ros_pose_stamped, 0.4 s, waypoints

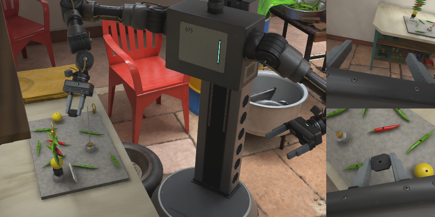R 532 -332 95, 62 24 -74, 36 -93 0, 37. L 396 458 197, 80 -52 -30, -55 -83 -5, 110. Camera 1588 829 1040, -70 -49 -52, -58 81 2
right_pose: {position: {x: 0.5320, y: -0.3320, z: 0.0947}, orientation: {x: -0.918, y: -0.171, z: -0.353, w: 0.068}}
right_gripper: {position: 0.0372}
left_pose: {position: {x: 0.3961, y: 0.4585, z: 0.1972}, orientation: {x: 0.767, y: -0.245, z: 0.573, w: 0.153}}
left_gripper: {position: 0.1100}

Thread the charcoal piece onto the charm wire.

right_pose: {position: {x: 0.5440, y: -0.2597, z: 0.1727}, orientation: {x: -0.921, y: -0.155, z: -0.353, w: 0.060}}
right_gripper: {position: 0.0311}
left_pose: {position: {x: 0.3966, y: 0.4586, z: 0.1969}, orientation: {x: 0.767, y: -0.245, z: 0.572, w: 0.154}}
